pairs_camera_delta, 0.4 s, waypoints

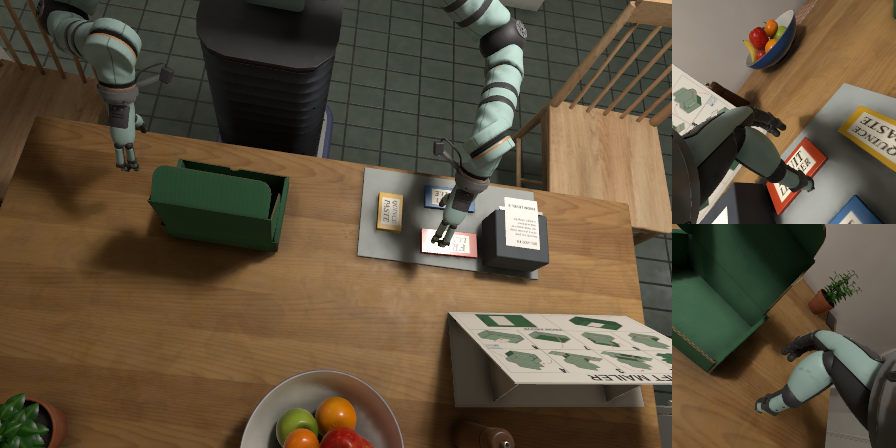R -387 -149 906, -11 26 96, -14 95 -28, 68, tips 13 -1 104, 18 80 106, 3 79 105. L 218 -4 975, -14 30 94, 22 -92 33, 72, tips 13 3 104, 18 -82 105, 3 -81 105. Base. Camera 977, 12 -34 -93

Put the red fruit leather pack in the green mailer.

R: position x=+0 y=+0 z=+0 rotation rx=+0.0 ry=+0.0 rz=+0.0 grip=+1 thumb thumb_x=+0 thumb_y=+0 thumb_z=+0 index index_x=+0 index_y=+0 index_z=+0 middle middle_x=+0 middle_y=-1 middle_z=+0 | L: position x=+47 y=+24 z=+6 rotation rx=-1.5 ry=-1.4 rz=-7.4 index index_x=+0 index_y=+0 index_z=+0 middle middle_x=+0 middle_y=+0 middle_z=+0 | base forward=+1 left=+0 turn_left=+0.0
